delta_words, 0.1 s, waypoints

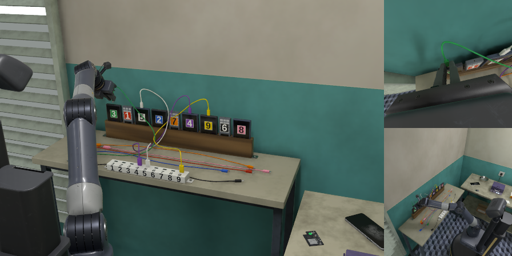R -356 602 1813, 26 70 67, 93 0 -36, 10. Base. Camera 1639, -1 38 92, 100 2 0

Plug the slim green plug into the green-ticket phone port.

R left 1 down 3 near 3 tipaway 4 tipright 1 close 10 B500500500
